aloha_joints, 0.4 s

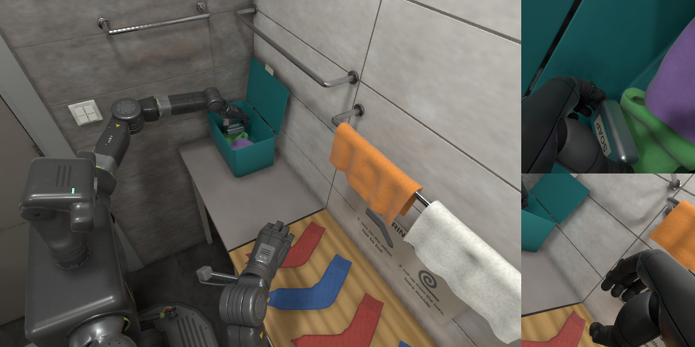R joints 61 48 -21 132 67 -70 23, 454 -120 1084, 42 38 -83, 62 55 56, 41, tips 14 19 124, 21 75 125, 4 75 125, -12 75 121, -28 77 109. L joints 119 57 -121 64 88 -52 5, 623 537 931, -6 27 -96, -100 -1 5, 80, tips 15 0 125, 21 -95 126, 4 -96 125, -12 -95 122, -27 -91 109. Torso joints 214. Base. Camera 258 -457 1755, 31 61 -73, 90 -44 0
[2.083, 1.000, -2.118, 1.114, 1.528, -0.902, 0.081, 0.84, 0.015, 0.000, 0.125, 0.021, -0.095, 0.126, 0.004, -0.096, 0.125, -0.012, -0.095, 0.122, -0.027, -0.091, 0.109, 1.064, 0.834, -0.371, 2.307, 1.170, -1.220, 0.407, 0.43, 0.014, 0.019, 0.124, 0.021, 0.075, 0.125, 0.004, 0.075, 0.125, -0.012, 0.075, 0.121, -0.028, 0.077, 0.109, 0.214, 0.000, 0.000, 0.000]

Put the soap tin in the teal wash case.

[2.069, 1.005, -2.118, 1.125, 1.516, -0.887, 0.095, 0.68, 0.015, -0.021, 0.125, 0.021, -0.083, 0.127, 0.005, -0.091, 0.126, -0.013, -0.091, 0.122, -0.028, -0.093, 0.109, 1.064, 0.834, -0.371, 2.307, 1.170, -1.220, 0.407, 0.43, 0.015, 0.019, 0.124, 0.021, 0.075, 0.125, 0.004, 0.075, 0.125, -0.012, 0.075, 0.121, -0.028, 0.077, 0.109, 0.214, 0.000, 0.000, 0.000]
